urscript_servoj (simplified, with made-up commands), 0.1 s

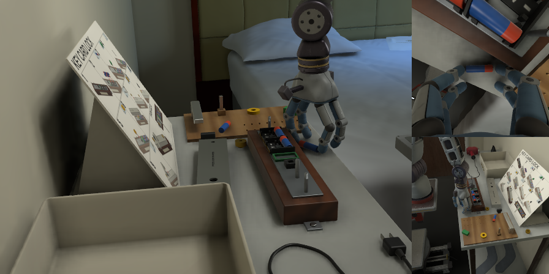R joints 28 17 146 -8 19 39, 566 -149 818, -5 -3 -100, 52 -85 0, 55, tips 18 -36 146, 18 35 147, -18 36 147, -18 -36 147. Torso joints 341. Camera 855 799 1205, -6 -93 -36, -99 9 -5
servoj([0.4805, 0.2906, 2.5547, -0.1418, 0.3284, 0.6734])
rq_move(144)
set_thumb([0.018, -0.036, 0.146])
set_index([0.018, 0.035, 0.147])
set_middle([-0.018, 0.036, 0.147])
set_ring([-0.018, -0.036, 0.147])
set_torso([0.341])

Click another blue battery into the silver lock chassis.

servoj([0.4802, 0.2936, 2.5545, -0.1440, 0.3258, 0.6745])
rq_move(146)
set_thumb([0.018, -0.034, 0.146])
set_index([0.018, 0.034, 0.147])
set_middle([-0.018, 0.034, 0.147])
set_ring([-0.018, -0.034, 0.147])
